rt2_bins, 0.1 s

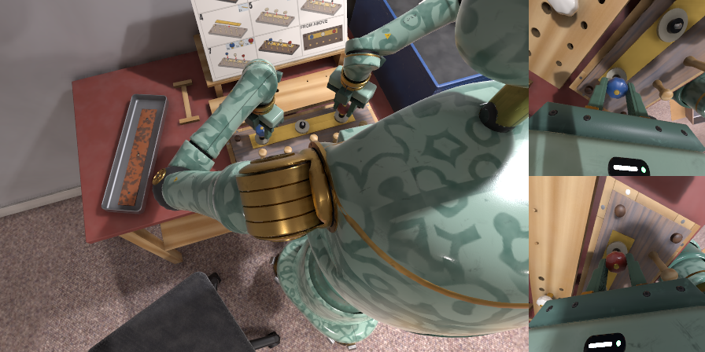R 392 -29 72, 1 0 -100, -77 -64 -1, 33. L 378 208 72, 0 0 -100, -81 -58 0, 33. Base. Camera -84 283 865, 38 -6 -92, -22 -98 -3

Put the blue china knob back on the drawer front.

0 128 128 128 129 129 88 255 128 128 128 128 128 86 202 128 128 128
